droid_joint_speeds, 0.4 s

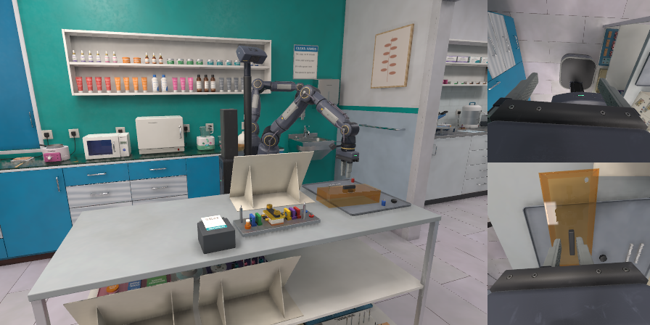R joints 27 31 -46 81 15 58 105, 296 -630 160, -2 -1 -100, -7 100 -1, 27. L joints -19 14 4 87 -19 87 26, 420 151 384, 0 0 -100, 0 -100 0, 110. Torso joints 574. Base. Camera -527 -1747 537, 25 94 -23, 97 -26 -1

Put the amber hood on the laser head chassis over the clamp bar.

[-0.04, 0.20, 0.04, -0.05, 0.06, -0.11, 0.17, 0.74, 0.00, -0.01, 0.00, 0.01, 0.00, 0.00, 0.00, 0.00, 0.000, 0.000, 0.000, 0.000]
